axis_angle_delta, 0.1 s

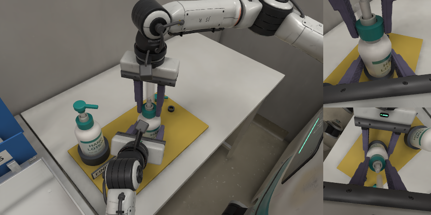R 481 45 180, 0 0 -100, 86 51 0, 42. L 485 38 87, 45 -74 -50, -85 -52 0, 67. Base. Camera 196 332 627, 44 -52 -73, -73 -68 5

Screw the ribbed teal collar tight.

right position: 0.0 0.0 0.0; rotation: 0.00 0.00 -1.00 25.0; gripper: 3.2
left position: 0.0 0.0 0.0; rotation: 0.72 -0.07 0.69 0.1; gripper: 5.7
base: 0.0 0.0 0.0
